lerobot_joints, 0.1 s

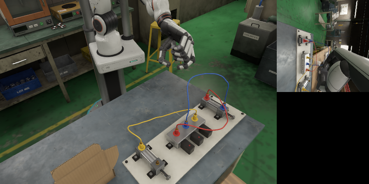R joints -33 -6 135 90 -36 -117, 578 147 1049, 55 -57 -61, 72 70 1, 11, tips 24 43 155, 25 90 157, 9 62 105, -14 57 94, -30 55 85. Torso joints 510. Base. Camera 1126 -182 1476, -72 23 -65, 36 93 -6
{"j1.pos": -33.2, "j2.pos": -5.9, "j3.pos": 135.2, "j4.pos": 90.4, "j5.pos": -35.7, "j6.pos": -116.6, "grip.pos": 8, "thumb_x.pos": 24.2, "thumb_y.pos": 43.3, "thumb_z.pos": 154.5, "index_x.pos": 24.5, "index_y.pos": 90.5, "index_z.pos": 156.7, "middle_x.pos": 8.8, "middle_y.pos": 61.8, "middle_z.pos": 105.0, "ring_x.pos": -14.4, "ring_y.pos": 56.7, "ring_z.pos": 93.9, "little_x.pos": -30.3, "little_y.pos": 55.2, "little_z.pos": 84.5, "t1.pos": 510.0, "forward.pos": 0.0, "left.pos": 0.0, "turn_left.pos": 0.0}

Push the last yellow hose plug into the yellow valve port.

{"done": true}
